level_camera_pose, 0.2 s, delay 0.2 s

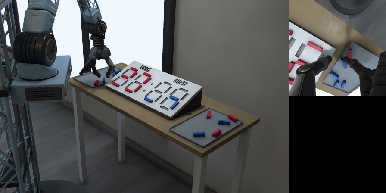R -229 742 1858, 8 99 7, -95 6 31, 33, tips 0 -29 176, 30 123 158, 0 27 178, -30 119 162. Base. Camera 822, 0 43 90, 100 -1 0
R443685715508599507405506531033t500500500i500500500m500500500r500500500 B500500500

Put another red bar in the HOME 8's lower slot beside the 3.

R432691722502600499402502517033i500501499r500505495
